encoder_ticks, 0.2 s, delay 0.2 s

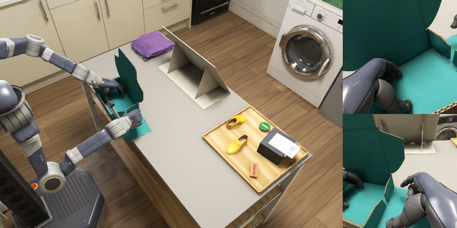R joints 79 18 -75 96 54 -58 11, 496 -159 65, 6 68 -73, 100 -9 0, 58, tips 15 -3 124, 15 96 125, 6 44 74, -10 40 66, -21 39 60. L joints 32 57 -102 89 22 -54 75, 516 24 19, 1 -18 -98, -99 10 -3, 60, tips 15 -9 124, 21 -82 126, 4 -85 125, -12 -86 122, -27 -88 109. Torso joints 601. Base. Camera 142 -994 1111, 38 53 -76, 81 -59 0
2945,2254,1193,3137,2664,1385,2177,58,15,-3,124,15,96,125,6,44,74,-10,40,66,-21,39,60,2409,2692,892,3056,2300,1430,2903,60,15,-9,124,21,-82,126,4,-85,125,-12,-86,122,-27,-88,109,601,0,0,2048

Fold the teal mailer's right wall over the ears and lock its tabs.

2985,2398,1025,3135,2738,1506,2275,58,15,-2,124,15,96,125,6,44,74,-10,40,65,-21,39,59,2413,2673,880,3042,2266,1445,2917,58,15,-10,124,21,-83,126,4,-84,125,-12,-86,122,-27,-88,109,600,0,0,2048
